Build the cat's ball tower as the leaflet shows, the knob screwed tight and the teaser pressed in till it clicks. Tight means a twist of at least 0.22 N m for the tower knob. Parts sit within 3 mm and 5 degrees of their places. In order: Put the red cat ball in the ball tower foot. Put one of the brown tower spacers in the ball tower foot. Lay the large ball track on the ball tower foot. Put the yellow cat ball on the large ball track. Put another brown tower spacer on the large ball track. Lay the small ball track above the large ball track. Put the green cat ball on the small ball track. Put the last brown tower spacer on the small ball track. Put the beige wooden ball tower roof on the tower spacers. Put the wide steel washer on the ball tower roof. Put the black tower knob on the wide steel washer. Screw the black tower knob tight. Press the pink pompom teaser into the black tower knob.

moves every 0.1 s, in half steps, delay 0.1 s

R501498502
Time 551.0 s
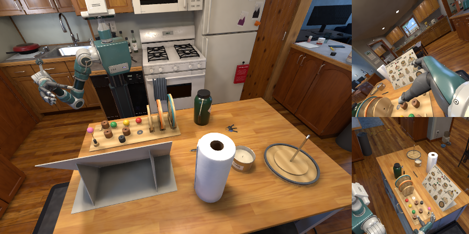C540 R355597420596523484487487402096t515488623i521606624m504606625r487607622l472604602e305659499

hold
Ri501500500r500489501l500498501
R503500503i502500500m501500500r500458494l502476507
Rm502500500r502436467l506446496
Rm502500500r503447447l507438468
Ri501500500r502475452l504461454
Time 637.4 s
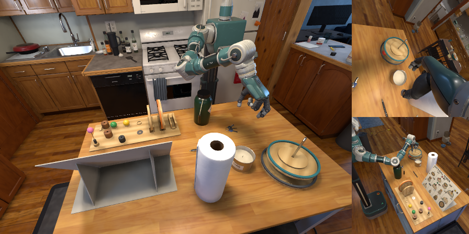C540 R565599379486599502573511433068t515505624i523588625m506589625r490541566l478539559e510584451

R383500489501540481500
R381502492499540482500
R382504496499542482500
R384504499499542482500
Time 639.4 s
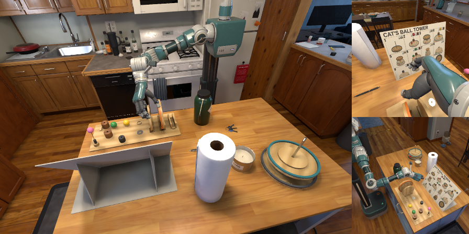C540 R464614400550583476448506415068t515505624i523588625m506589625r490541566l478539559e454590513

R403534562489552491500
R406538566490552493500
R414542570490550494500e532562564
R421544572491550496500e534556561
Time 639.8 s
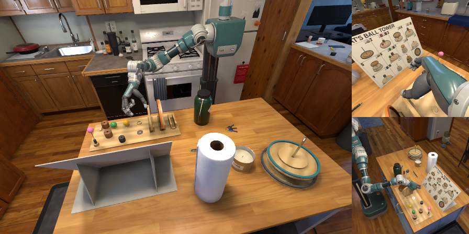C540 R444621411542577453421505438068t515505624i523588625m506589625r490541566l478539559e459605526

R428550578493548498500
R435554580496548499500
R442556583496546501500
R450556582497544503500
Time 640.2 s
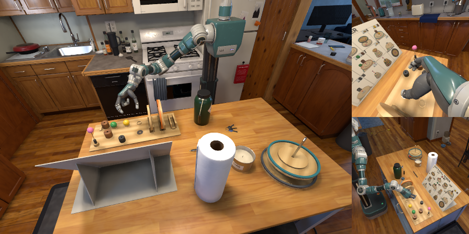C540 R429630426524574438405504468069t515505624i523588625m506589625r490541566l478539559e467617539

R460556578499540502500e554544539
R468554569499536504500e550538530
R477552552499530504500
R484548532501522504500
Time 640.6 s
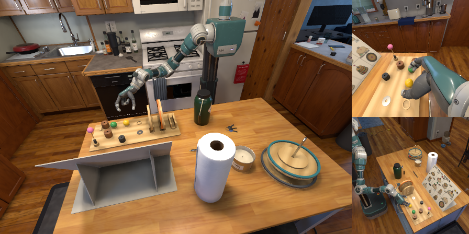C540 R419643442503574432400501497069t515505624i523588625m506589625r490541566l478539559e480628548

R490540509501514502500
R495534495501508502500
R500520494
hold
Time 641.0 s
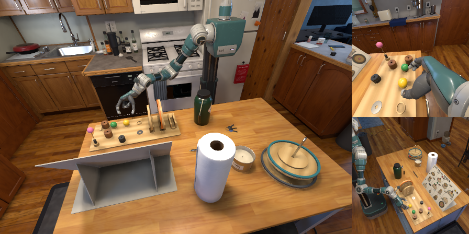C540 R417649443498574433400500503069t515505624i523588625m506589625r490541566l478539559e484631547

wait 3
R502500499
R504500499
R504500499
hold
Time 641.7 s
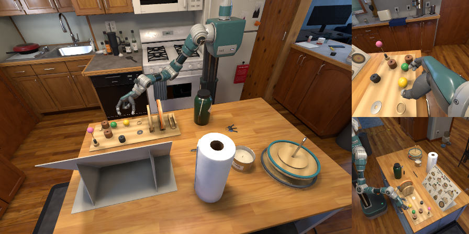C540 R418650443498574433400500503069t515505624i523588625m506589625r490541566l478539559e485632546

hold
R502510493t500506500i500495500m500495500
R503524487502502499500
R503536481t500506500i500495500m500495500
R504538478502502499500t500505500i500495500m500495500
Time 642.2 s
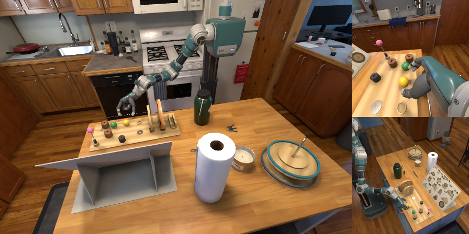C540 R418652441498574433400500503061t515509624i523585625m506585625r490541566l478539559e485632545

R504534478t500505500i500495500m500495500e500504477
R503528481i500495500m500495500
R500520484t500504500i500495500m500495500
R501516487t500504500i500495500m500495500
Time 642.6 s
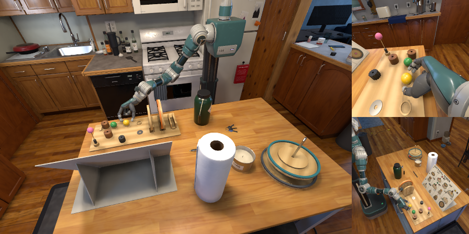C540 R418659437497575434400500504050t515514624i523579625m506580626r490541566l478539559e486634540

Ri500495500m500495500
R502502499502500499500t500504500i500495500m500495500
Rt500504500i500495500m500495500
Ri500501500m500495500
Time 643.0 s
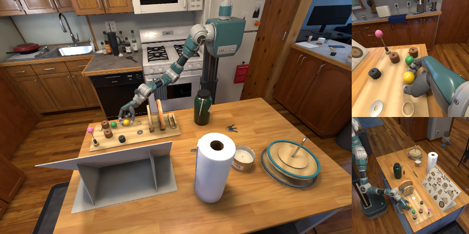C540 R418662435498575434400500504039t515519624i524573625m506573626r490541566l478539559e486634538

Rt500504500m500494500
Ri500502500m500500499
Rt499500500
Rt500503500i500497500m500497499r500500499
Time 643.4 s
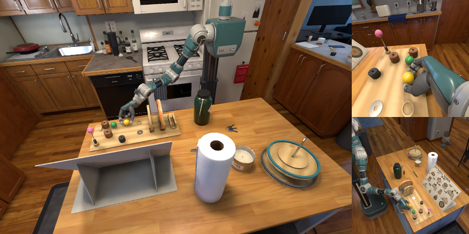C540 R418662435498575434400500504035t516522624i524574625m506569626r490541566l478539559e486634538

Rt500508499i500495499m500493499r500500497l501500498
Rt501509498i500494499
R502498501r500500497l501500497
Rt500510498i499495499m500493498r500500497
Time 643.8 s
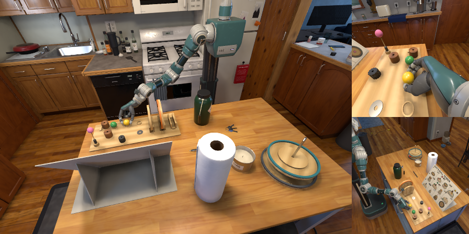C540 R418662435498575434400500504032t515523624i524571625m506569625r490541564l479539558e486634538

Rr500500497l500500498
Rr500500497l500500498
R502496501i500496500m500494498r500500497l500500498
R505486496500498500500
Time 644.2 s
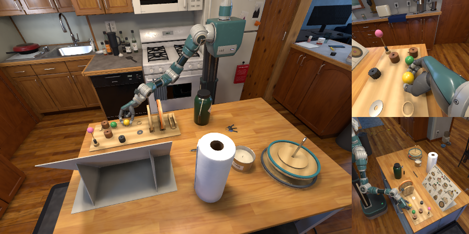C540 R418662435498575434400500504032t515523624i523571625m506568625r490540561l479540555e486634538

R509472489500496500500i500497500r500501497l500501498
R518458474503492495500
R528450459504486493500
R541446441507478490500t501511498i499496499r499501498l500501498
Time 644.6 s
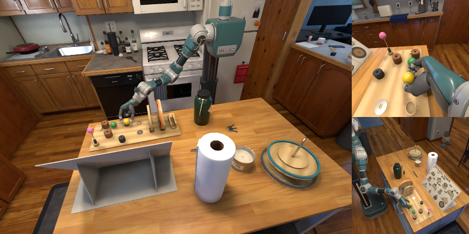C540 R420657433500576435400502501032t515523624i524571625m506568625r490541558l479540553e484633537

R553450429509474487500e451462451
R563450420510472485500t501512498m500493498e452458441
R567454421512470484500t501514497i499495499m499492498r500502499
R574454423514470484500m499492497
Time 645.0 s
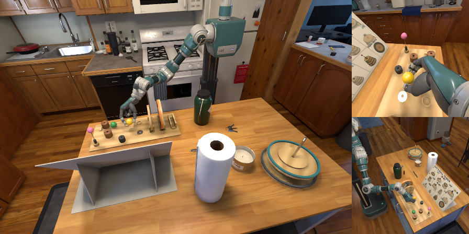C540 R430647419517579441402511485032t515523624i524571625m507568625r490542556l478541551e475626528

R578456428514470484500r500501500
R582458431516472483500i500494499m500492497
R584462435518474482500
R588466438520474482500
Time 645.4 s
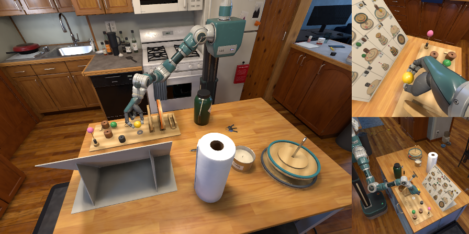C540 R446639404537581455409524468031t516523624i523571625m506568625r490543556l478541551e470618513

R592470443520476482500
R596474448522478483500
R600480451525480485500
R604484456527484484500
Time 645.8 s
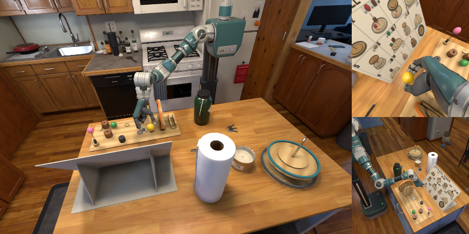C540 R465632392553581474419540458031t515523624i524570625m506568625r490543556l478541551e472610495

R607486460527488484500
R608490463526490489500
R609492465527490494500t499510498i499497499m500494498
R611494467525490499500
